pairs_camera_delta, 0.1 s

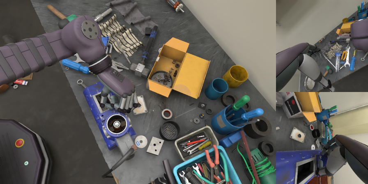R -65 61 612, -15 85 50, 97 21 -7, 8, tips 14 22 122, 17 57 123, 7 35 80, -9 32 70, -22 32 62. L -309 -306 509, -7 41 91, -87 42 -26, 114, tips 15 24 137, 21 -109 141, 4 -109 140, -13 -110 136, -28 -111 118. Camera 690, 7 -41 -91

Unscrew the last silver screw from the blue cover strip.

R: position x=-3 y=+0 z=+2 rotation rx=-0.7 ry=+2.2 rz=+4.7 grip=-5 thumb thumb_x=+2 thumb_y=+2 thumb_z=+0 index index_x=+0 index_y=-5 index_z=+0 middle middle_x=+0 middle_y=+0 middle_z=+0 ring ring_x=+0 ring_y=+0 ring_z=+0 little little_x=+0 little_y=+0 little_z=+0 | L: position x=+0 y=+0 z=+0
